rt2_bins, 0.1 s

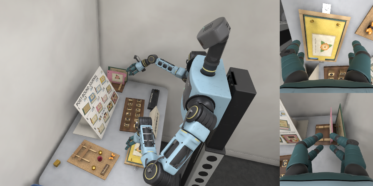R 511 -497 161, 76 5 -64, 1 -100 -7, 15, tips 19 -16 131, 19 16 131, -19 17 131, -19 -16 131. L 303 118 71, 4 -1 -100, 99 11 4, 112, tips 18 71 128, 19 -72 128, -19 -71 129, -19 71 128. Base. Camera 254 830 1083, 9 -76 -64, -98 -19 9

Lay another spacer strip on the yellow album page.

0 128 128 128 128 128 128 220 128 128 128 128 128 128 128 128 128 128 128 128 136 131 133 120 117 156 0 128 128 128 128 128 128 128 128 128 128 128 128 128 128 128
